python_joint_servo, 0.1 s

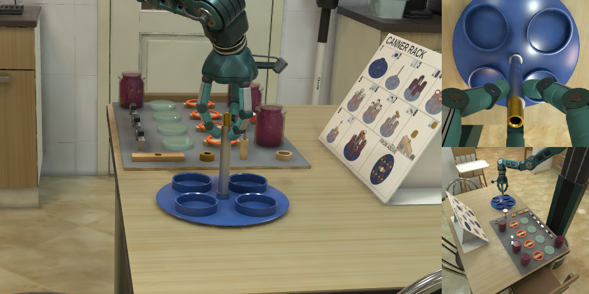R joints 68 40 45 36 -103 66, 316 -412 140, 0 1 -100, -66 -75 0, 16, tips 0 -16 153, 15 9 153, -14 8 153. Torso joints 783. Base. Camera -175 -1592 509, 36 88 -30, 93 -36 5
arm.servo_j([1.185, 0.695, 0.789, 0.631, -1.800, 1.153])
arm.gripper.move(0.016)
arm.move_thumb(0.000, -0.016, 0.153)
arm.move_index(0.015, 0.009, 0.153)
arm.move_middle(-0.014, 0.008, 0.153)
torso.move(0.783)
base.move(0.000, 0.000, 0.000)

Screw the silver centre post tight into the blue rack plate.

arm.servo_j([1.201, 0.588, 0.991, 0.697, -1.673, 1.470])
arm.gripper.move(0.000)
arm.move_thumb(0.000, -0.003, 0.146)
arm.move_index(0.000, 0.000, 0.144)
arm.move_middle(0.002, -0.001, 0.143)
